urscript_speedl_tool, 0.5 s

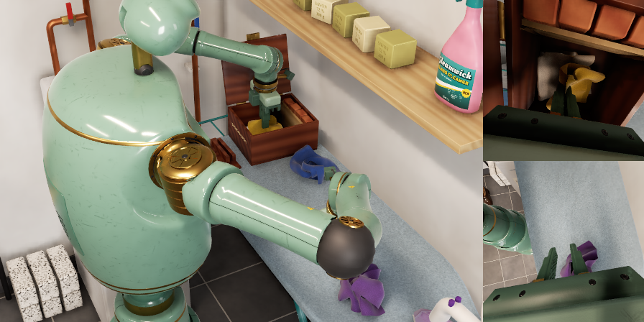R 188 1008 1143, -6 89 44, 89 -15 44, 26. L 56 1070 1702, -1 100 6, 38 6 -92, 3. Base. Camera 2016, -1 58 82, 100 1 0

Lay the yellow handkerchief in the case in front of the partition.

speedl(in_tool([0.000, 0.000, 0.000, 0.00, 0.00, 0.00]), a=5) # right
rq_move(195) # right
speedl(in_tool([-0.001, -0.007, 0.011, 0.01, -0.02, 0.00]), a=5) # left
rq_move(255) # left
set_base([0.000, 0.000, 0.000])
